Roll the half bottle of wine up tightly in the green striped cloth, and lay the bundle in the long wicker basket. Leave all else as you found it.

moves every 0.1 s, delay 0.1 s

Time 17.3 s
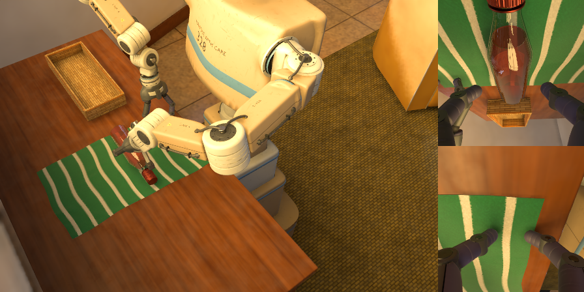C551 R452757486514597478583500555032t500476646i500524647e408657528 L434741445467580550417500445072t500545646i500456647e504668385

L503501501499500500500t500494500i500506500
L514501502496500497500t500488500i500512500
L526500503491500494500t500488500i500512500
L537500505487500492500t500488500i500512500
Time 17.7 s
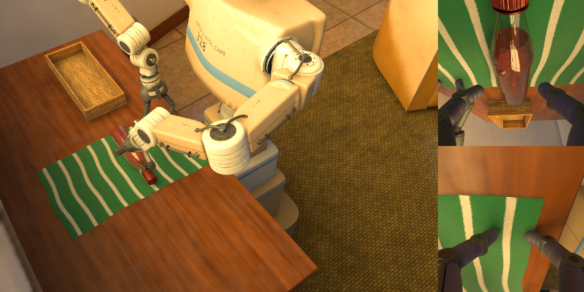C551 R452757486515597478583500555032t500476646i500524647e408657528 L436741445468582548417500445061t500539646i500461647e505667385

L545501507485500490500t500496500i500504500
L550505506485500489500t500494499i500510498e492476510
L552509505486500490500t500496500i500505500
Ri500500501 L552517505490500493500t500496500
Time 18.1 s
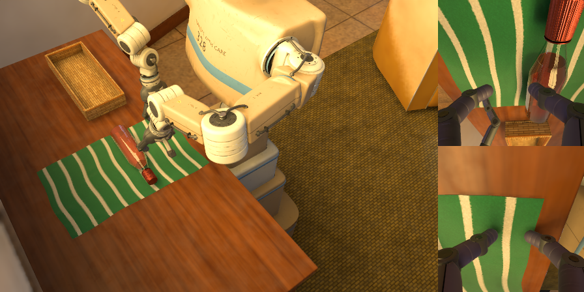C551 R452757486515597478583500555032t500476646i500524647e408658528 L454741446479593531417499444041t500529646i500471646e503659387

L547524504495500496500t500494499i500508498
L542529503t500486496i500521493
L532528503t500497500i500505499
R501503500 L519524502t500504502i500494503
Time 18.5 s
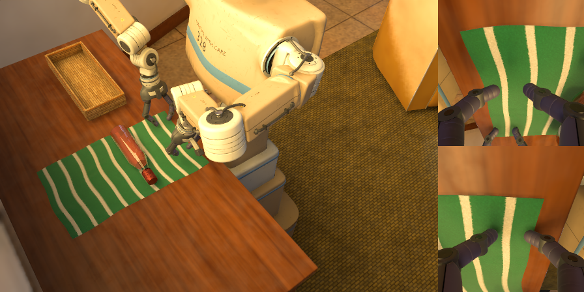C551 R452757486515597478583500555032t500476646i500524647e408657528 L474750447485596522417499444021t500520644i500482644e503662387

R501504500i500500499 L508518502i500488504
Ri500501500 L502511501
Ri500501500 Lt500502500
hold
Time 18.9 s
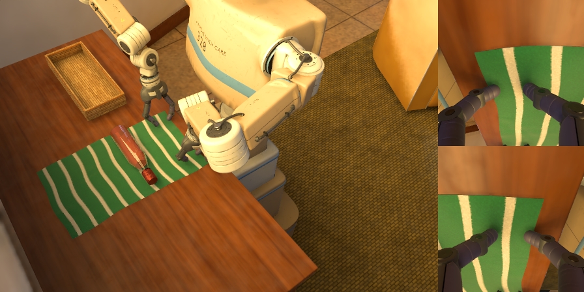C551 R452757486515597478583500555031t500476646i500524646e408658528 L479757447485596522417499444027t500523646i500479646e503668386

Lt500503501i500496502
Rt500504501i500496501 Lt500497501i500502501
R499503500 L500503500
Rt500504500 L499502499t500496501i500503501
R499504499t500506500i500494500 L498503499t500495500i500504500
R498504499t500506500i500494500 L498503499t500495500i500504500
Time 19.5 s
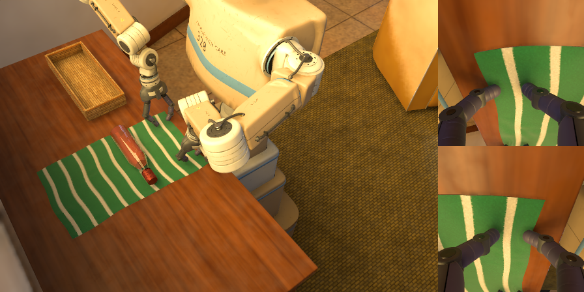C551 R452757485515596478583500555027t500478647i500522647e408658528 L478757447485596522417499444024t500521646i500480646e503668386

R497504499t500506500 L499503499t500495500i500504500
R498504499t500506500i500494500 L499503499t500495500i500504500
R498504499t500506500i500494500 L498503499t500495500i500504500
R499504499t500505500 L498503499t500495500i500504500
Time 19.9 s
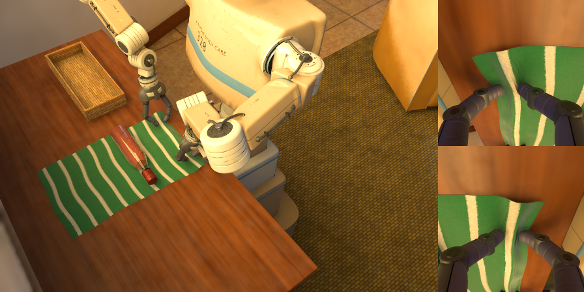C551 R451757484514596478583500555015t500485646i500517647e408658529 L477757446485596522417499444014t500515646i500484646e504668385

R499504500501500500500t500506500i500495500 L498503499t500495500i500504500
R499504500t500505500i500495500 L499503499t500496500i500501500
Rt500506500i500495500 Lt500496500i500498500
R501504501t500506500i500494500 Lt500495500
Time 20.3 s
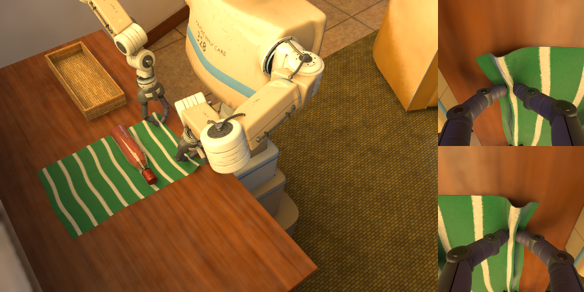C551 R449757484514597478583500555004t500490646i500511647e408657529 L476757446485596522417499445006t500510646i500487646e504668385

Rt500506499i500494499 L501503501t500495500
Rt500502499i500493499 Lt500495500
Rt500507497i500491496 Lt500494499
Rt500516492i500479489 Lt500494499i500500501
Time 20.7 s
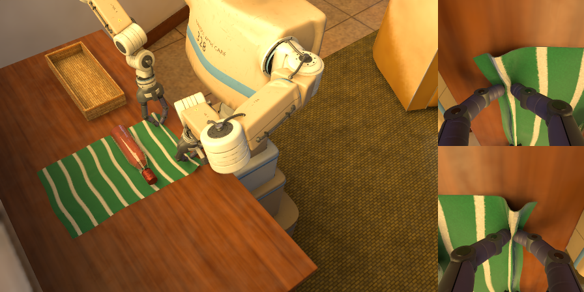C551 R449757484514597478583500555000t500492647i500509648e408657529 L476757445484596521417499444006t500507647i500484647e504667385

Rt500524487i500469481 Lt500497499i500501500
Rt500526485i500466478 Lt500490495i500515494
Lt500482490i500527487
Lt500478486i500533481
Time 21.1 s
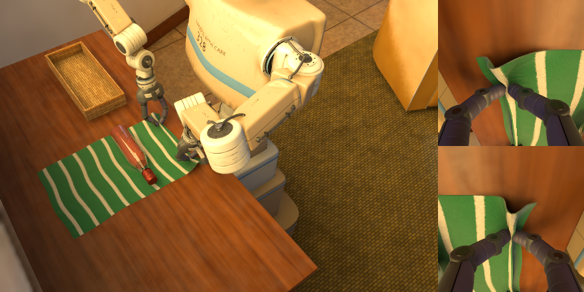C551 R449757483514597478583500555000t500493647i500508647e408657529 L476757445485596522417499444000t500503645i500487646e504667385

R502504502 L501502501i500531482
hold
R500500501 L499498500
R498492499 L495491497
R495484496 L492484495t500482489i500528485
R493480495t500520489i500473484 L491481494t500487493i500520491e504478498
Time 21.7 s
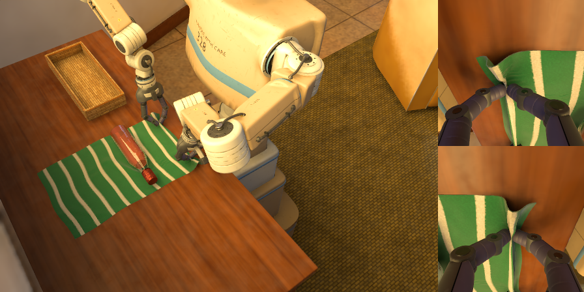C551 R449756483514597479583500555000t500493646i500508647e408656529 L475756445485596522417500445000t500503645i500487645e504666385

R494485496t500514494i500481491 L493485496t500491496i500514495
Ri500482492 L496492498
Rt500514494 L499499500
R501501500 Li500514494
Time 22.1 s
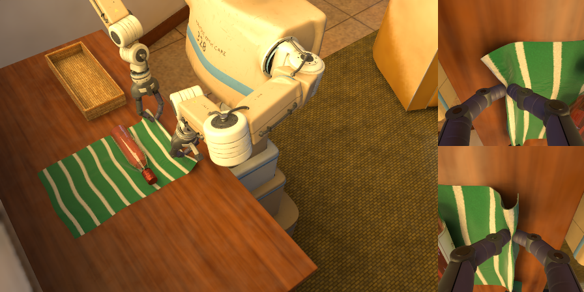C551 R446749481514597479583500555000t500493647i500508647e408651531 L472749443485596522417500444000t500503645i500487646e505660385

Ri500482491
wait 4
R500499500 L500499500
R494490497 L494490496
R487480492 L488480492
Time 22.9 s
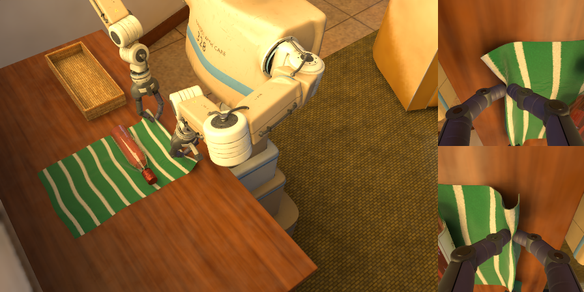C551 R446749481514597479583500555000t500493647i500509647e408651531 L472749443485596522417500445000t500503645i500487646e505660385

R480476487 L481476487
R474476482e504481506 L474476482
R471481480e505485501 L470481479
R469486478 L469485479
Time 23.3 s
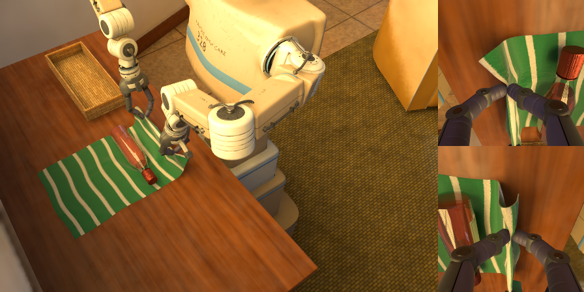C551 R438740476515597479583500555000t500493647i500509647e409644534 L464740438485596522417500444000t500503645i500487646e507654384

R470493479 L470492480
R472498481 L471498481
R475503483 L475503483
R478507485 L479507485
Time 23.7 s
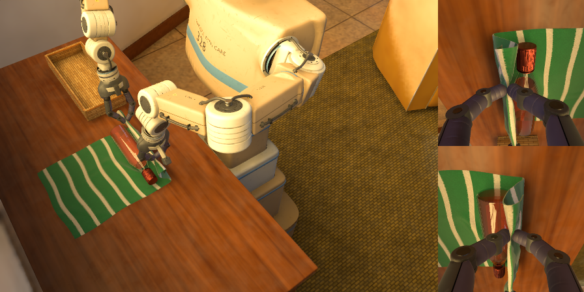C551 R425735467515597479583499555000t500493647i500509647e410643532 L450735429486596522417500445000t500503645i500487646e505652387

R482509488 L482509487
R485509490 L484509489
R487509491 L487509491
R489508493 L490508493
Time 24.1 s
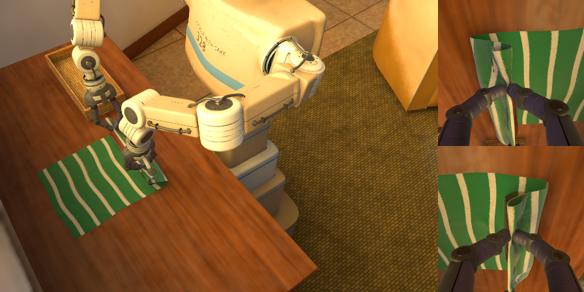C551 R416738462515597479583499555000t500493647i500509647e411647527 L442738423486596522417501445000t500503645i500487646e501654390

R494506496500500501500 L495505497
L499502499
hold
L501501501
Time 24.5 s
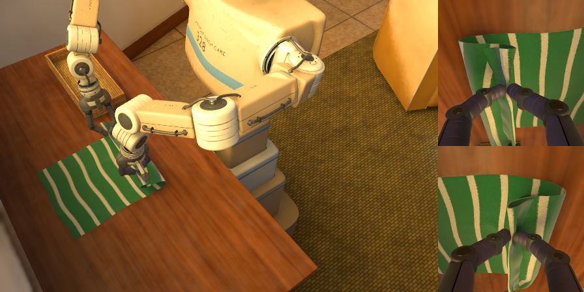C551 R413741459514597479583500556000t500493647i500509647e412649524 L439740421485596522417500445000t500503645i500487646e499655391

hold
hold
R500500502
hold
hold
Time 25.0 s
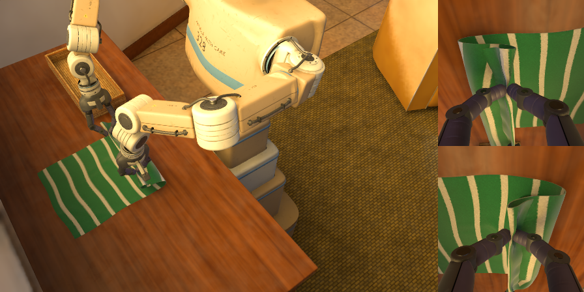C551 R413741459514597479583500555000t500493647i500509647e412649525 L439740421485596522417500444000t500503645i500487646e499655391

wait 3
R499502499 L499501499
R497503497 L496502497
R497502498
hold
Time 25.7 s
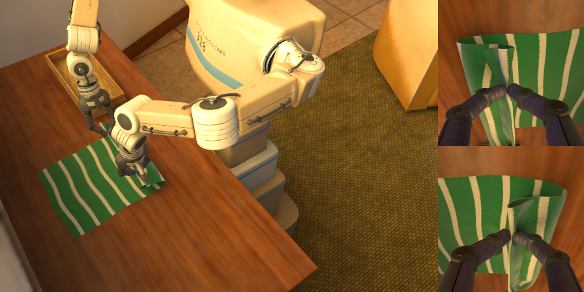C551 R412741459514597479583500556000t500493647i500509647e412649524 L438741420485596522417500445000t500503645i500487646e499656392

hold
hold
R500501500t500508496i500487494 L500501500t500497498i500509497
R498500499t500486501i500511500 L498500499t500523506i500484504
